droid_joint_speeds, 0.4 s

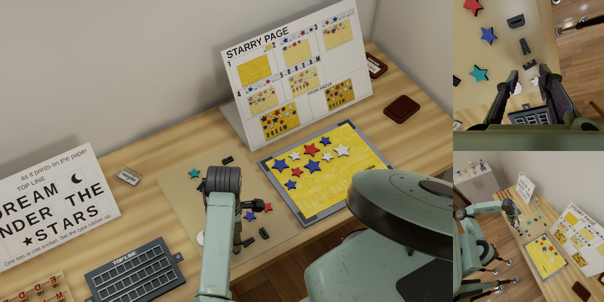R joints -102 102 68 131 66 98 74, 499 178 910, 0 -1 -100, -96 30 0, 39. Torso joints 585. Base. Camera -101 448 2147, 54 -25 -80, -48 -88 -5

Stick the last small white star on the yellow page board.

[-0.17, -0.04, 0.11, -0.05, 0.12, -0.03, 0.46, 0.67, 0.001, 0.000, 0.000, 0.000]
